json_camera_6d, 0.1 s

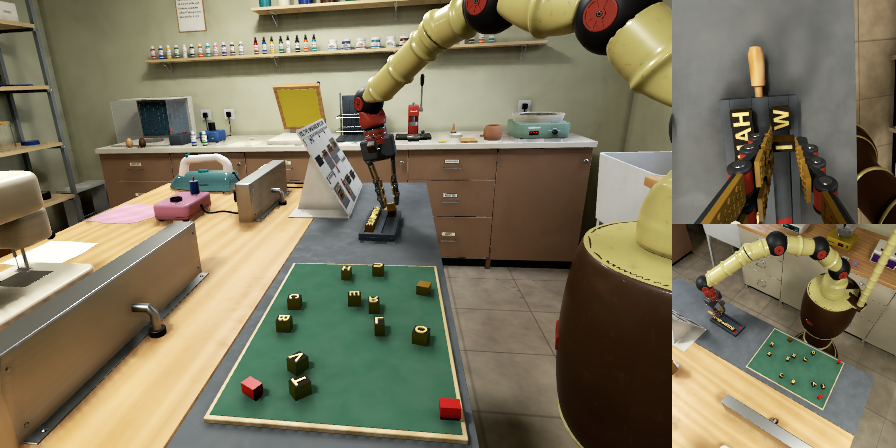R 154 -72 1236, 24 94 26, 95 -16 -28, 23. Base. Camera 400, -4 -95 -32
{"arm": {"position": [0.154, -0.072, 1.236], "rotation": [0.222, -0.310, 0.925, 0.946, -0.161, -0.281], "gripper": 0.023}, "base": [0.000, 0.000, 0.000]}

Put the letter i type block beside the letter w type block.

{"arm": {"position": [0.154, -0.063, 1.240], "rotation": [0.222, -0.309, 0.925, 0.946, -0.162, -0.281], "gripper": 0.018}, "base": [0.000, 0.000, 0.000]}
